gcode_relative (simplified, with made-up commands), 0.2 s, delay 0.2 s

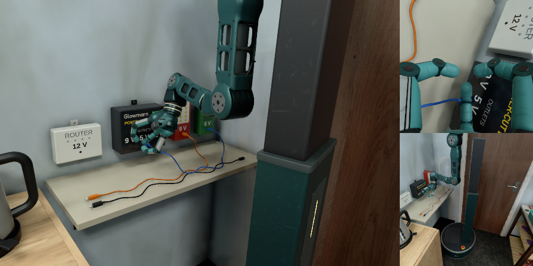R 395 22 114, 59 37 -71, 80 -25 54, 26, tips 0 -21 136, 18 11 137, -19 11 136. Base. Camera -286 631 433, 56 -78 -29, -80 -59 5

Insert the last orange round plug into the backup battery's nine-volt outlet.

G91 G1 X0.0 Y41.4 Z-15.3 A-0.5 B3.1 C7.8 S26.2
